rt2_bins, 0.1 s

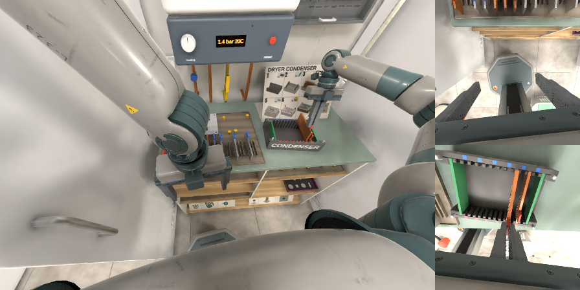R 508 -556 146, -33 9 -94, -28 -96 0, 6. L 280 -3 233, 0 0 -100, 0 -100 0, 128. Camera 127 -20 634, 59 -13 -80, -22 -97 0

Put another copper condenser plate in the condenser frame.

0 125 129 119 125 121 128 255 128 128 128 128 128 128 0
